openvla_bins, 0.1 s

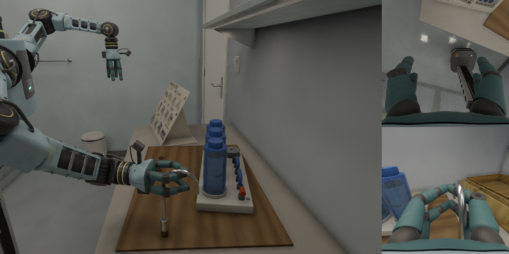R -16 126 597, 99 5 -16, -17 32 -93, 0, tips 18 -1 129, 19 9 130, -19 11 131, -19 3 126. L -384 -254 1229, 0 95 32, 44 28 -85, 112, tips 19 66 131, 19 -66 131, -19 -66 131, -19 66 131. Base. Camera 470, 0 -95 -32

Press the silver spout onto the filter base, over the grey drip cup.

128 128 128 128 128 128 0 128 128 128 128 128 128 128 128 128 128 128 128 127 128 128 128 128 128 255 128 128 128 128 128 128 128 128 128 128 128 128 128 128 128
